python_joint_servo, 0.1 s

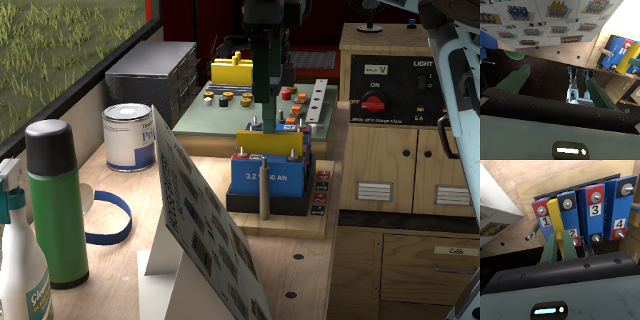R joints 128 4 -102 93 109 -79 85, 412 57 175, 0 0 -100, 1 -100 0, 13. L joints 4 126 36 111 -51 92 -142, 375 339 345, 0 0 -100, 0 -100 0, 110. Torso joints 467. Base. Camera 228 1389 669, 16 -91 -39, -99 -17 -2
right.servo_j([2.230, 0.065, -1.773, 1.618, 1.901, -1.383, 1.481])
right.gripper.move(0.013)
left.servo_j([0.061, 2.207, 0.637, 1.933, -0.893, 1.605, -2.478])
left.gripper.move(0.110)
torso.move(0.467)
base.move(0.000, 0.000, 0.000)

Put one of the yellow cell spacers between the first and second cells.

right.servo_j([2.214, 0.059, -1.810, 1.628, 1.882, -1.340, 1.489])
right.gripper.move(0.000)
left.servo_j([0.064, 2.206, 0.637, 1.933, -0.892, 1.606, -2.478])
